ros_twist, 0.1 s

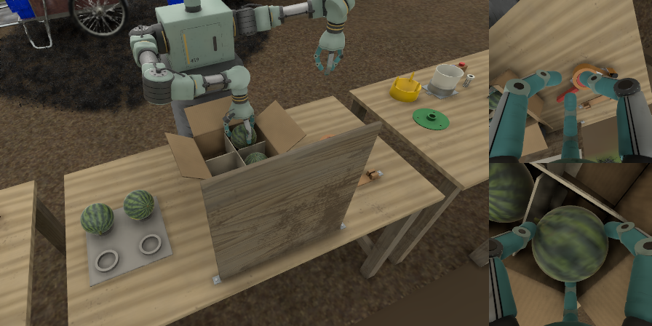R 415 41 118, 12 0 -99, -99 -2 -12, 94, tips 0 -55 147, 47 27 147, -48 28 147. L 400 408 307, 0 0 -100, 2 100 0, 28, tips 0 22 146, 19 -11 147, -19 -11 147. Base. Camera 1257 -296 921, -63 25 -73, 39 92 -2

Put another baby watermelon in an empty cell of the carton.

right_twist: {linear: {x: 0.001, y: -0.006, z: -0.077}, angular: {x: 0.00, y: 0.00, z: 0.00}}
right_gripper: {position: 0.079}
right_thumb: {thumb_x: 0.000, thumb_y: 0.000, thumb_z: 0.000}
right_index: {index_x: 0.000, index_y: 0.000, index_z: 0.000}
right_middle: {middle_x: 0.000, middle_y: 0.000, middle_z: 0.000}
left_twist: {linear: {x: 0.000, y: 0.000, z: 0.000}, angular: {x: 0.00, y: 0.00, z: 0.00}}
left_gripper: {position: 0.028}
left_thumb: {thumb_x: 0.000, thumb_y: 0.000, thumb_z: 0.000}
left_index: {index_x: 0.000, index_y: 0.000, index_z: 0.000}
left_middle: {middle_x: 0.000, middle_y: 0.000, middle_z: 0.000}
cmd_vel: {linear: {x: 0.000, y: 0.000}, angular: {z: 0.00}}
